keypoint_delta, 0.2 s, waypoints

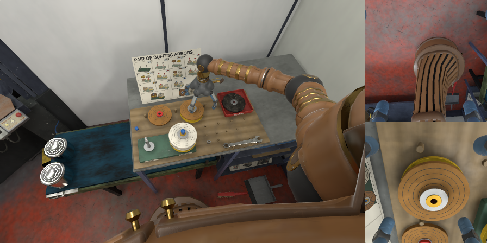R 106 872 647, 0 100 0, -54 0 -84, 166, tips 0 -93 179, 93 0 179, 0 93 179, -93 0 179. L -617 630 -328, 0 100 0, -79 0 61, 195, tips 0 110 179, 110 0 179, 0 -110 179, -110 0 179. Base. Head -17 60. Camera 989, 0 87 49, 100 0 0

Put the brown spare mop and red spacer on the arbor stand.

R399500481502500504496501497t500500501i501500500m500500500r500500500 L500500500501500500501500500 B500499500 E499500
